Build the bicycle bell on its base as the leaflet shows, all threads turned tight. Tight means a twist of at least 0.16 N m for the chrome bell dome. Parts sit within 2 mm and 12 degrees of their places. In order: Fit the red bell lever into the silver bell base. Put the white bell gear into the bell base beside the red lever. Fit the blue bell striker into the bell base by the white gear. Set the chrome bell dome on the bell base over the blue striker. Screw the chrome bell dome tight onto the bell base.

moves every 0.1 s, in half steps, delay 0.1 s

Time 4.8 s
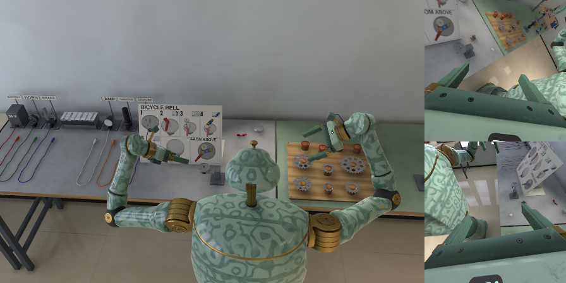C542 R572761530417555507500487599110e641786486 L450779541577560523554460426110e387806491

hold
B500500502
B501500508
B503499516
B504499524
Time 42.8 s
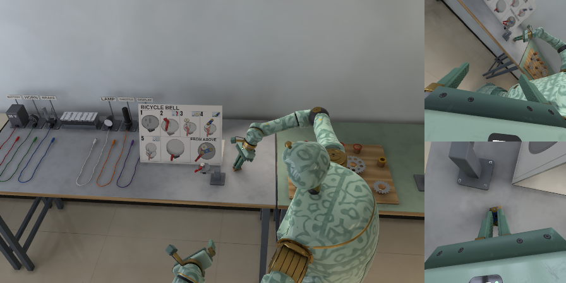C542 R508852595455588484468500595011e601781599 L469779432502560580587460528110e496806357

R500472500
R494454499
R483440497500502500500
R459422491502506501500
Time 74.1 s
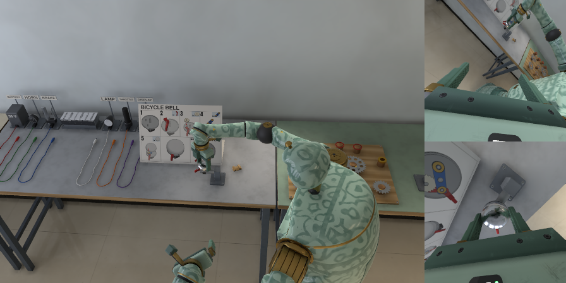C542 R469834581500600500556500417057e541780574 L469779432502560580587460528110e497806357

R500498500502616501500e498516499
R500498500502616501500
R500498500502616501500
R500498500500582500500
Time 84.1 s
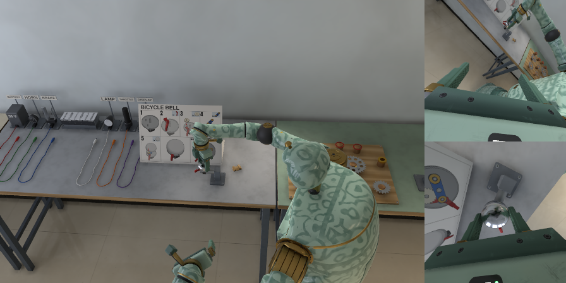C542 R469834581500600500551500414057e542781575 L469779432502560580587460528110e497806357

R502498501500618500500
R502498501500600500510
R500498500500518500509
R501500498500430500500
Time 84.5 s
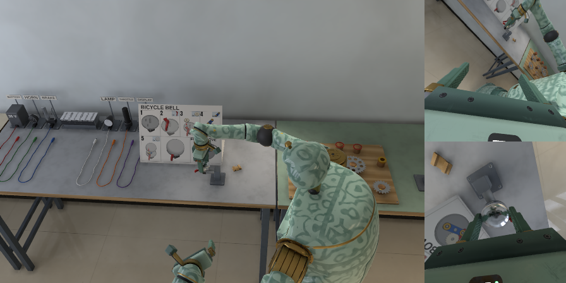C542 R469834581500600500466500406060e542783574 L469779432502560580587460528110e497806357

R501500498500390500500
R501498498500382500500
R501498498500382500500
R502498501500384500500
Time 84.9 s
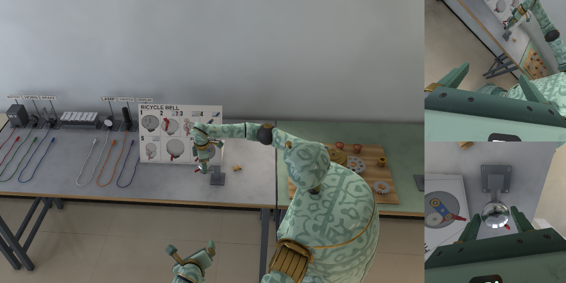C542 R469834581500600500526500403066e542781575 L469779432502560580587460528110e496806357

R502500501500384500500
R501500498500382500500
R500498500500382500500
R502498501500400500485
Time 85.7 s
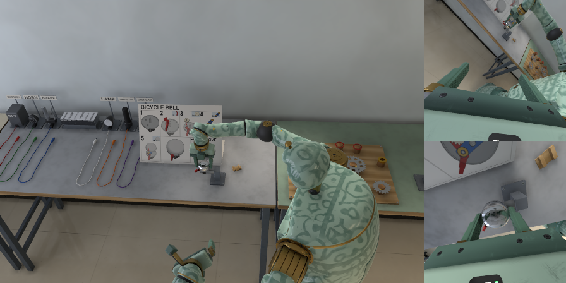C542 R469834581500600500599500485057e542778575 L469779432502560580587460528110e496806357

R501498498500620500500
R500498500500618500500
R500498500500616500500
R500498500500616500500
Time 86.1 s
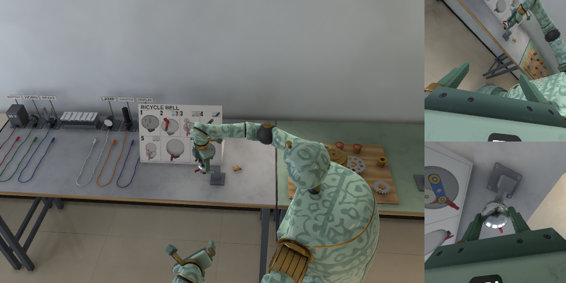C542 R469834581500600500541500409057e542781574 L469779432502560580587460528110e497806357

R500498500502618501500
R500498500502602501510
R500498500500518500509
R500498500500428500500
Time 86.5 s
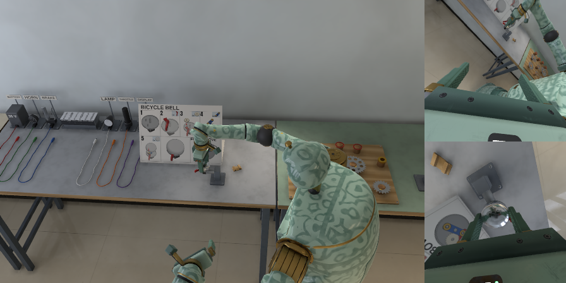C542 R469834581500600500466500406057e542783574 L469779432502560580587460528110e497806357

R500498500500390500500
R500498500500384500500
R500498500500382500500
R503498499500382500500
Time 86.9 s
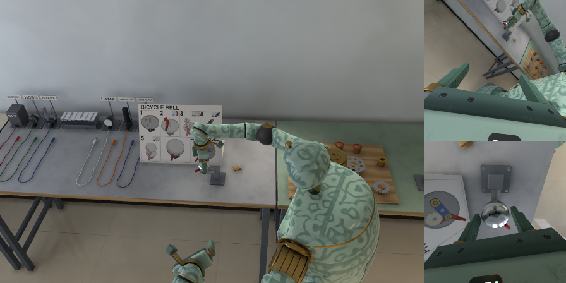C542 R469834581500600500526500403066e541781574 L469779432502560580587460528110e497806357

R503498499500384500500
R502500501500384500500
R500498500500382500500
R501498498500398500485
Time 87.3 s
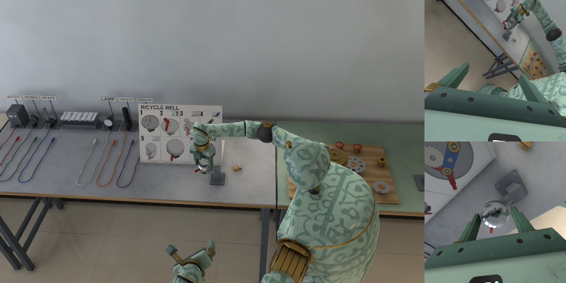C542 R469834581500600500591500460066e541778575 L469779432502560580587460528110e497806357

R500498500499482502500
R502500501500572500500e502514501
R502500501500610500500
R502498501500618500500
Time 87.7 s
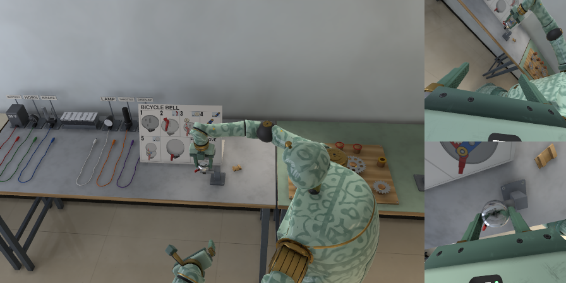C542 R469834581500600500599500485057e541778575 L469779432502560580587460528110e497806357

R502498501500618500500
R502498501502618501500
R502498501502618501500
R502498501500616500500
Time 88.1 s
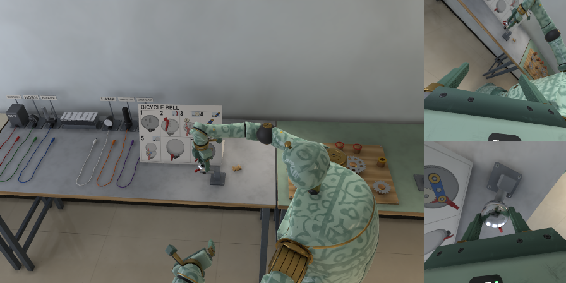C542 R469834581500600500541500409057e542781575 L469779432502560580587460528110e496806357

R502498501501616498500
R503498499503610499500
R503498499502568501500
hold
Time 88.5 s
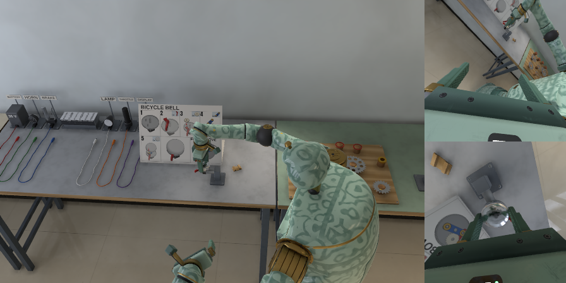C542 R469834581500600500456500410057e541783574 L469779432502560580587460528110e496806357

hold
R503498499501500498500
hold
hold
R503498499500450500510
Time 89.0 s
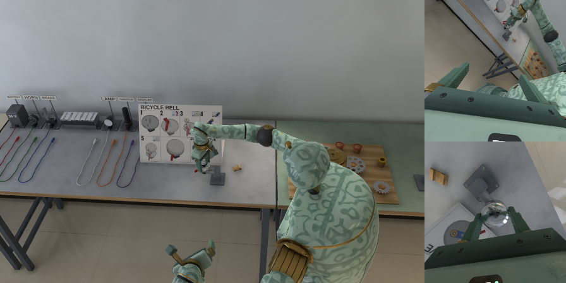C542 R469834581500600500447500415057e542784574 L469779432502560580587460528110e496806357

R502498501500400500509
R500498500501384498500
R501500498501382498500
R501500498500382500500
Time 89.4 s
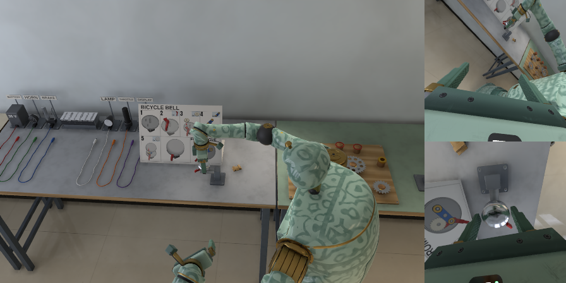C542 R469834581500600500504500400066e541781574 L469779432502560580587460528110e496806357

R502498501499382502500
R502498501500384500500
R500498500500384500500
R501498498500384500500
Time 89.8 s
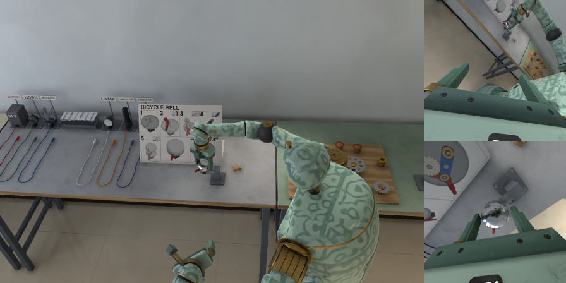C542 R469834581500600500587500450066e542779575 L469779432502560580587460528110e496806357

R500498500500400500485e501500498
R502498501500482500500
R501500498500570500500
R500500500500610500500
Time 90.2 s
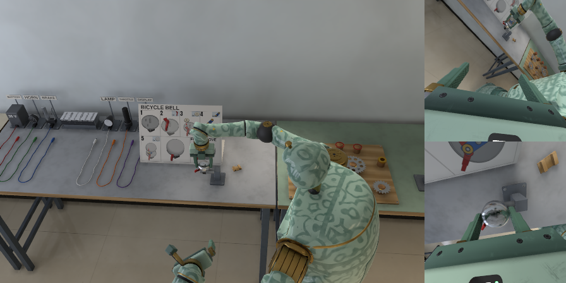C542 R469834581500600500599500485058e542778575 L469779432502560580587460528110e497806357

R500500500500618500500
R500500500500618500500
R500500500500616500500
R500500500502616501500
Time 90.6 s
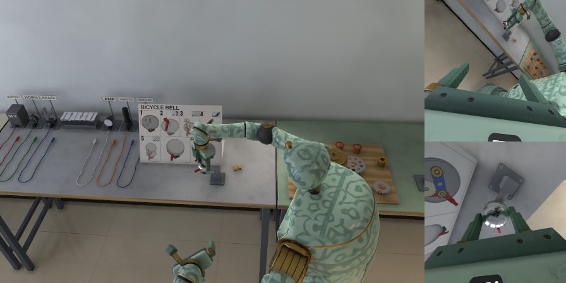C542 R469834581500600500550500414058e541780574 L469779432502560580587460528110e497806357

R500500500502616501500
R500500500500618500500
R500500500500602500510
R500500500502518501508
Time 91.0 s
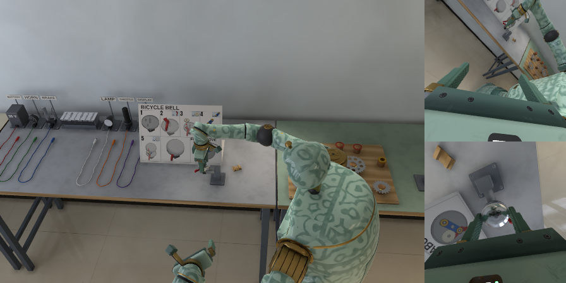C542 R469834581500600499475499403058e541783574 L469779432502560580587460528110e497806357

R500500500500428500500
R502498501500390500500
R501498498500384500500
R501500498500382500500
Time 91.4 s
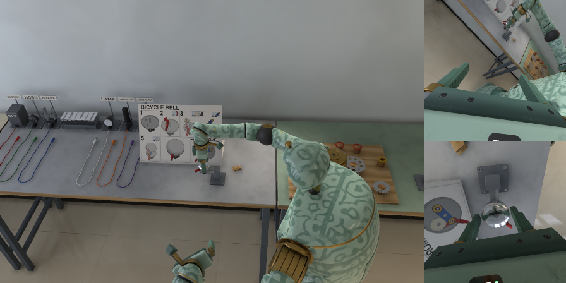C542 R469834581500600500515500401066e542782574 L469779432502560580587460528110e497806357

R500498500500382500500
R502498501500382500500
R502498501500384500500
R500498500500384500500
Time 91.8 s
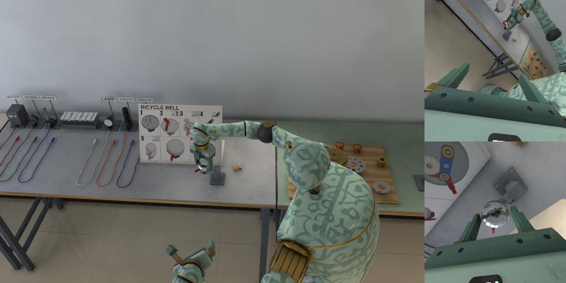C542 R469834581500600500587500450066e542779575 L469779432502560580587460528110e497806357

R500500500498400499486
R501500498500482500500
R500498500502570501500
R500498500500610500500e501516498
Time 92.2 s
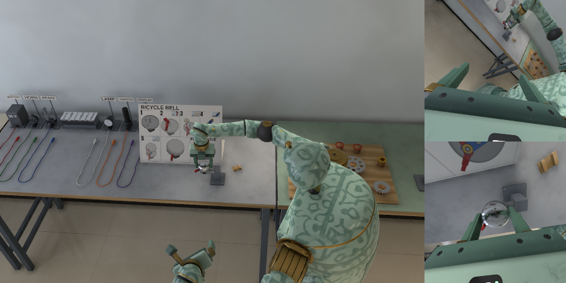C542 R469834581500600500600500493058e541777575 L469779432502560580587460528110e497806357

R500498500500618500494
R500498500500618500500
R500498500502618501500
R500498500502618501500
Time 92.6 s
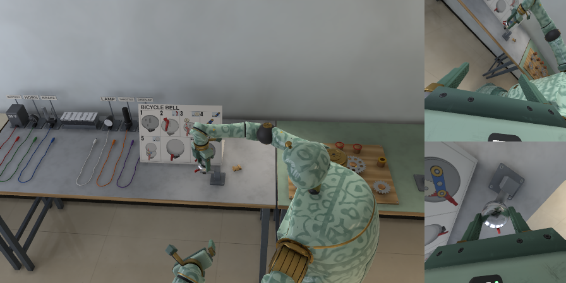C542 R469834581501600500560500420058e541780574 L469779432502560580587460528110e497806357

R500498500502618501500
R500498500502616501500
R500498500502600501510
R500498500500518500508
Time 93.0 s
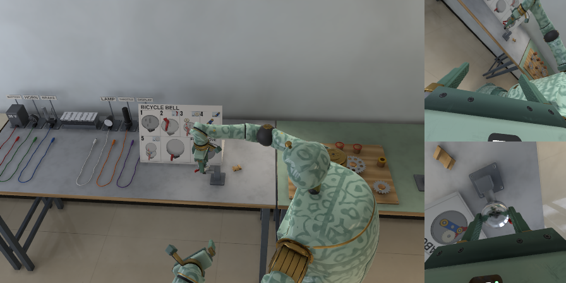C542 R469834581500600500466500406058e541783574 L469779432502560580587460528110e497806357

R500498500500430500500
R500498500499390502500
R502500501499382502500
R502500501500382500500
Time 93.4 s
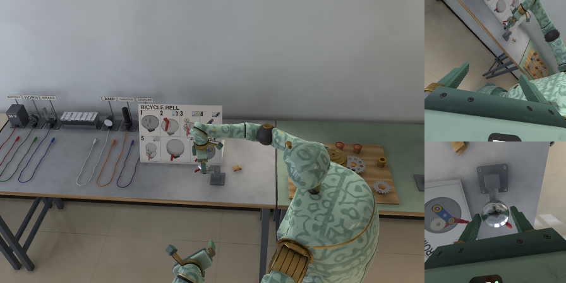C542 R469834581500600500504500400066e541782574 L469779432502560580587460528110e497806357

R501498498500384500500
R501498498500384500500
R500498500500382500500
R500498500500382500500
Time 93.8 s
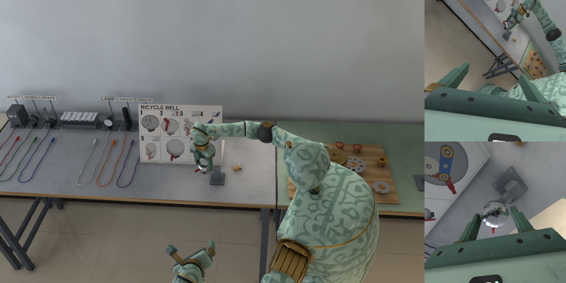C542 R469834581500600500586500450066e541779575 L469779432502560580587460528110e497806357

R501500498500400500487
R502500501500484500500
R502498501500572500500
R502498501500610500500e502516501
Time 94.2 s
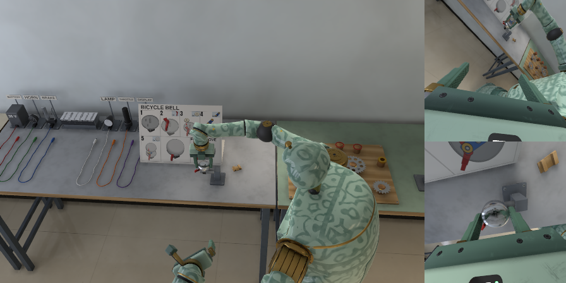C542 R469834581501600500599499485058e541777574 L469779432502560580587460528110e497806357

R502498501502618501500
R502498501502618501500
R502498501500618500500
R500498500500616500500
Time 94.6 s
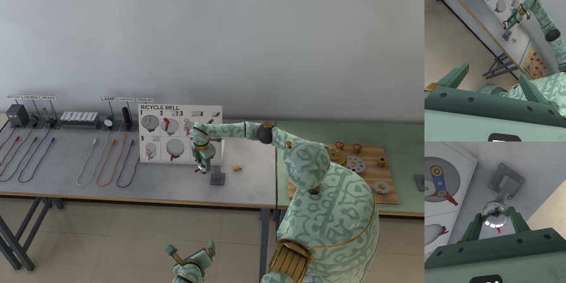C542 R469834581500600500550500414058e542780575 L469779432502560580587460528110e496806357

R500498500500616500500
R502498501500618500500
R502498501502610501500
R502498501502566501500
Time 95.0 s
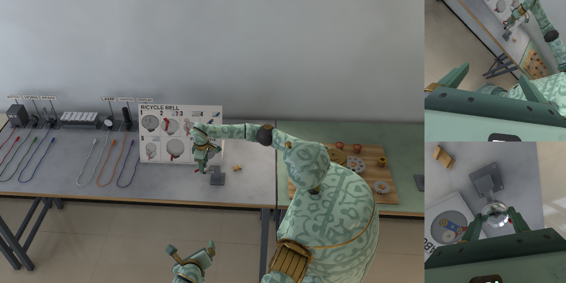C542 R469834581500600500475500403058e541783574 L469779432502560580587460528110e496806357

R502498501500522500500
R502498501500504500500
hold
hold
R500498500500450500510
